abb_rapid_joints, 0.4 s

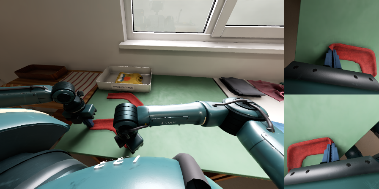R joints 79 -11 -94 106 -104 89 -36, 234 140 14, 3 7 -100, -45 -89 -7, 3. L joints 62 105 -80 141 83 -71 61, 240 361 14, 2 -6 -100, 41 -91 7, 3. Torso joints 280. Base. Head 22 42. Camera 106 31 435, 69 28 -67, 38 -93 0
T_ROB_R: MoveAbsJ [79.3,-11.0,-93.7,105.6,-103.9,88.7,-36.1], vmax, fine, tool0;
T_ROB_R: g_MoveTo 2.8;
T_ROB_L: MoveAbsJ [62.4,105.3,-80.2,140.9,83.4,-70.7,60.9], vmax, fine, tool0;
T_ROB_L: g_MoveTo 2.7;
Set_torso [280.3];
Set_base [0.0,0.0,0.0];
Set_head [22.1,41.9];

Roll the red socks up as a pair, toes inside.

T_ROB_R: MoveAbsJ [79.4,-11.5,-93.8,104.5,-103.9,88.5,-36.6], vmax, fine, tool0;
T_ROB_R: g_MoveTo 5.8;
T_ROB_L: MoveAbsJ [62.2,104.4,-80.2,140.9,83.0,-70.9,61.8], vmax, fine, tool0;
T_ROB_L: g_MoveTo 3.8;
Set_base [0.0,-0.1,0.0];
Set_head [22.0,42.0];
